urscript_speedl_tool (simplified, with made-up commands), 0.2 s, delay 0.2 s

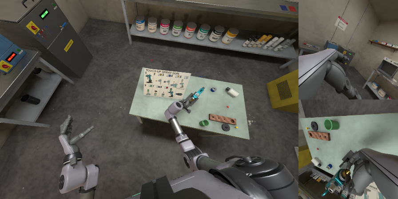R 347 766 295, 75 4 66, 12 98 -18, 6, tips 14 30 108, 22 59 110, 5 44 69, -11 40 61, -27 38 56. L -341 506 69, 25 36 90, 91 22 -34, 96, tips 15 12 123, 26 -105 124, 5 -106 125, -16 -106 122, -40 -102 103. Base. Head -18 69. Camera 958, 0 93 36, 100 0 0

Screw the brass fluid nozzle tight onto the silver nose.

right: speedl(in_tool([-0.001, -0.005, 0.002, -0.01, -0.04, 1.71]), a=5)
right: rq_move(255)
right: set_thumb([0.000, 0.000, 0.000])
right: set_index([0.000, 0.000, 0.000])
right: set_middle([0.000, 0.000, -0.009])
right: set_ring([0.000, 0.005, -0.007])
right: set_little([0.000, 0.005, -0.009])
left: speedl(in_tool([0.000, 0.000, 0.000, 0.00, 0.00, 0.00]), a=5)
left: rq_move(0)
left: set_thumb([0.000, 0.000, 0.000])
left: set_index([0.000, 0.000, 0.000])
left: set_middle([0.000, 0.000, 0.000])
left: set_ring([0.000, 0.000, 0.000])
left: set_little([0.000, 0.000, 0.000])
set_base([0.000, 0.000, 0.00])
set_head([0.00, 0.00])
